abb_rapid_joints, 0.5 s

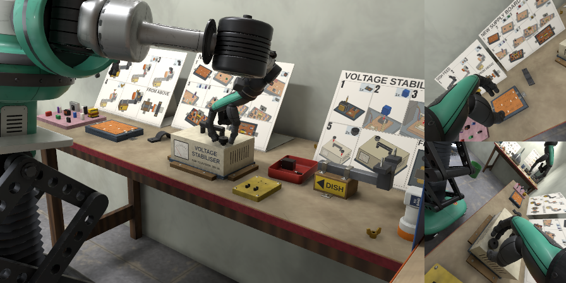R joints 86 65 -93 94 121 -66 -81, 459 -235 832, 1 1 -100, -14 99 1, 31, tips 14 24 124, 24 70 125, 7 70 125, -10 40 66, -21 39 59. L joints 83 81 -73 135 59 -72 57, 449 244 953, 0 0 -100, -100 1 0, 43, tips 15 -18 124, 24 -76 126, 6 -76 125, -10 -40 66, -22 -39 60. Torso joints 225. Base. Camera -419 -914 1192, 73 60 -32, 64 -77 1
T_ROB_R: MoveAbsJ [85.8,64.9,-92.6,94.4,121.3,-65.6,-80.9], vmax, fine, tool0;
T_ROB_R: g_MoveTo 31.4;
T_ROB_R: Set_thumb [14.5,23.7,124.4];
T_ROB_R: Set_index [23.5,69.8,124.8];
T_ROB_R: Set_middle [6.6,70.5,125.5];
T_ROB_R: Set_ring [-9.7,40.1,65.8];
T_ROB_R: Set_little [-21.5,38.6,59.0];
T_ROB_L: MoveAbsJ [83.1,80.9,-72.7,134.7,59.5,-71.7,57.2], vmax, fine, tool0;
T_ROB_L: g_MoveTo 43.3;
T_ROB_L: Set_thumb [14.9,-17.7,124.5];
T_ROB_L: Set_index [24.0,-76.1,125.6];
T_ROB_L: Set_middle [6.0,-75.9,125.3];
T_ROB_L: Set_ring [-9.9,-39.8,65.8];
T_ROB_L: Set_little [-21.6,-38.7,59.5];
Set_torso [224.8];
Set_base [0.0,0.0,0.0];

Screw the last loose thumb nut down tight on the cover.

T_ROB_R: MoveAbsJ [89.8,44.4,-96.0,76.8,115.3,-100.0,-128.6], vmax, fine, tool0;
T_ROB_R: g_MoveTo 31.5;
T_ROB_R: Set_thumb [14.6,23.6,124.4];
T_ROB_R: Set_middle [6.6,70.3,125.5];
T_ROB_R: Set_ring [-9.8,40.3,65.9];
T_ROB_R: Set_little [-21.3,38.5,59.0];
T_ROB_L: MoveAbsJ [83.0,80.9,-72.7,134.7,59.4,-71.7,57.2], vmax, fine, tool0;
T_ROB_L: g_MoveTo 42.8;
T_ROB_L: Set_thumb [15.0,-18.7,124.5];
T_ROB_L: Set_index [23.9,-75.9,125.5];
T_ROB_L: Set_middle [6.0,-76.0,125.3];
T_ROB_L: Set_ring [-9.9,-39.5,65.6];
T_ROB_L: Set_little [-21.4,-38.9,58.9];
